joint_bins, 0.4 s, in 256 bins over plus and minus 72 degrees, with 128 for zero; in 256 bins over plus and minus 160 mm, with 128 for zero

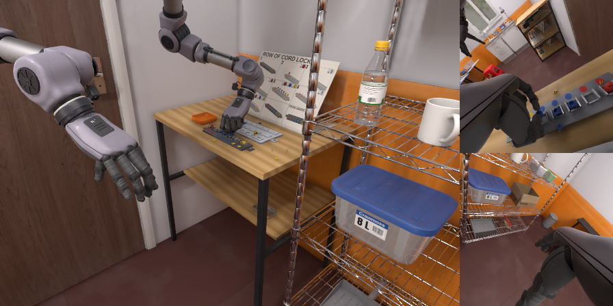R joints -58 0 137 0 -42 0, 167 -270 969, 0 0 -100, 100 0 0, 96, tips 15 -12 123, 26 105 124, 5 106 125, -16 106 122, -40 102 103. L joints -25 25 102 58 -88 -111, 175 312 833, 0 0 -100, 36 93 0, 0, tips 15 -35 109, 22 -55 110, 5 -44 66, -12 -41 59, -27 -39 54. Torso joints 638. Base. Camera 524 -649 1273, -31 83 -45, 94 34 -1

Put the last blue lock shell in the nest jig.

128 128 128 128 128 128 255 128 128 128 128 128 128 128 128 128 128 128 128 128 128 128 136 120 120 115 116 133 0 128 128 128 128 128 128 128 128 128 128 128 128 128 128 128 128 128 128 128
